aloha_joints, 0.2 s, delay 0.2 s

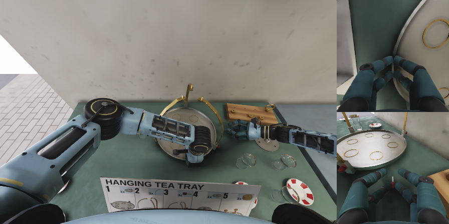R joints 73 70 -124 74 10 49 138, 469 -339 41, 40 77 -50, 89 -46 0, 21, tips 19 -19 131, 19 18 131, -19 12 132, -19 -11 132. L joints 74 -6 -109 87 74 -73 -78, 314 -110 27, 0 0 -100, 100 7 0, 0, tips 19 7 131, 19 -6 131, -19 -5 130, -19 8 131. Torso joints 681. Base. Head 0 52. Camera 129 -3 634, 61 0 -79, 0 -100 0
[1.288, -0.108, -1.900, 1.518, 1.292, -1.272, -1.354, 0.00, 0.019, 0.007, 0.131, 0.019, -0.006, 0.131, -0.019, -0.005, 0.130, -0.019, 0.008, 0.131, 1.280, 1.216, -2.170, 1.293, 0.171, 0.859, 2.410, 0.19, 0.019, -0.019, 0.131, 0.019, 0.018, 0.131, -0.019, 0.012, 0.132, -0.019, -0.011, 0.132, 0.681, 0.000, 0.000, 0.000, -0.001, 0.909]

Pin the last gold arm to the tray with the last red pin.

[1.249, -0.236, -1.872, 1.339, 1.302, -1.296, -1.300, 0.00, 0.020, -0.015, 0.118, 0.018, 0.033, 0.095, -0.020, 0.025, 0.108, -0.020, -0.028, 0.103, 1.280, 1.216, -2.170, 1.295, 0.171, 0.858, 2.410, 0.19, 0.019, -0.019, 0.131, 0.019, 0.018, 0.131, -0.019, -0.001, 0.126, -0.019, 0.004, 0.126, 0.682, 0.000, 0.000, 0.000, -0.001, 0.909]
